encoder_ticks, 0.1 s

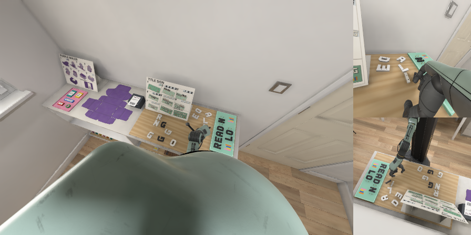R joints -26 -11 108 -18 -60 58, 502 171 72, 12 30 -95, 93 -38 -1, 35, tips 20 19 136, 20 94 137, 8 53 89, -13 48 80. Torso joints 792. Base. Head 41 58. Camera 82 45 937, 40 34 -85, 65 -76 0
1757,1926,3274,1842,1363,2709,35,20,19,136,20,94,137,8,53,89,-13,48,80,792,0,0,2048,2510,2712

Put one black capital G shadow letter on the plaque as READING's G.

1644,1914,3280,1741,1304,2910,36,20,18,136,21,94,137,8,53,90,-13,48,80,792,0,0,2048,2509,2712
